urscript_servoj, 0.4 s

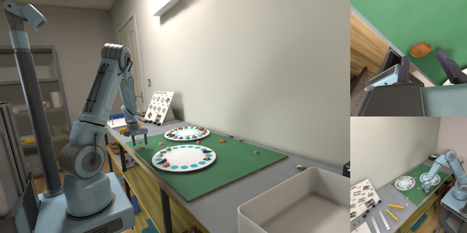R joints -25 28 29 123 -35 41 -3, 331 307 884, 0 -1 -100, 90 -43 1, 54. Torso joints 466. Camera 58 -699 1221, 46 86 -20, 87 -49 -9
servoj([-0.4440, 0.4815, 0.5119, 2.1478, -0.6042, 0.7096, -0.0560])
rq_move(64)
set_torso([0.466])

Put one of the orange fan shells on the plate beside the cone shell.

servoj([-0.4667, 0.5276, 0.4809, 2.1664, -0.6259, 0.6412, -0.0129])
